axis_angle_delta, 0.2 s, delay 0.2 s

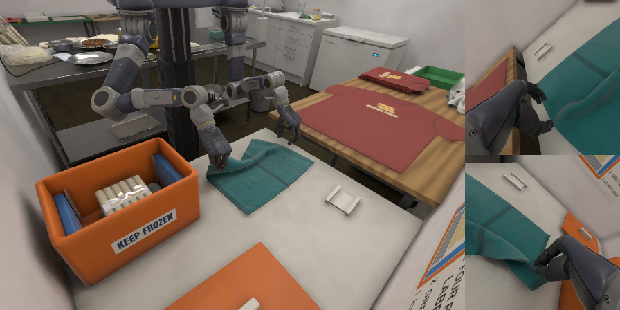R 543 -155 82, -3 0 -100, 99 13 -3, 0, tips 13 37 126, 24 46 124, 6 50 127, -10 43 56, -22 42 51. L 524 182 59, 2 0 -100, -99 -12 -2, 44, tips 15 -18 125, 24 -76 125, 6 -76 125, -10 -40 66, -21 -39 60. Base. Camera 1039 -481 597, -62 47 -62, 57 82 5

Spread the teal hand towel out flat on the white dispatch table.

right position: -5.8 -0.8 -1.1; rotation: 0.10 -0.99 -0.05 8.0; thumb: 0.5 3.5 -1.6; index: -0.6 -1.3 -0.6; middle: -0.2 -1.7 -1.0; ring: 0.0 0.0 0.0; little: 0.0 0.0 0.0
left position: 0.0 0.0 0.0; thumb: 0.0 0.0 0.0; index: 0.0 0.0 0.0; middle: 0.0 0.0 0.0; ring: 0.0 0.0 -0.1; little: 0.1 0.0 0.0
base: 0.0 0.0 0.0
